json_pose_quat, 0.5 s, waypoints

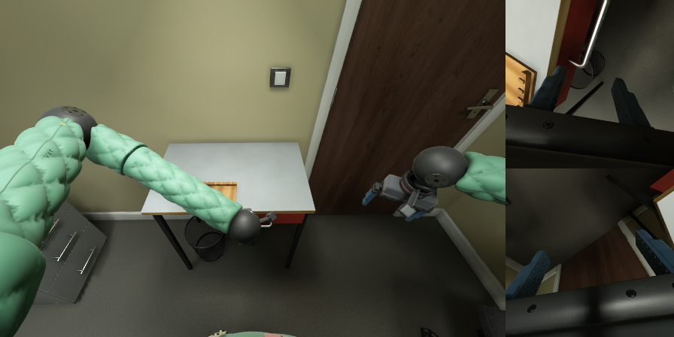R 478 -399 992, 14 0 -99, 41 91 6, 110. L 507 19 826, 46 0 -89, -88 -12 -46, 60. Base. Head 0 46. Camera 141 -5 1516, 69 0 -72, 0 -100 0
{"right": {"position": [0.478, -0.399, 0.992], "rotation": [0.068, 0.214, 0.974, 0.016], "gripper": 0.110}, "left": {"position": [0.507, 0.019, 0.826], "rotation": [0.158, -0.726, 0.646, -0.177], "gripper": 0.060}, "base": [0.000, 0.000, 0.000], "head": [-0.001, 0.800]}

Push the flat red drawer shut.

{"right": {"position": [0.478, -0.400, 0.992], "rotation": [0.069, 0.214, 0.974, 0.016]}, "left": {"position": [0.475, 0.097, 0.891], "rotation": [0.113, -0.796, 0.574, -0.153], "gripper": 0.076}}
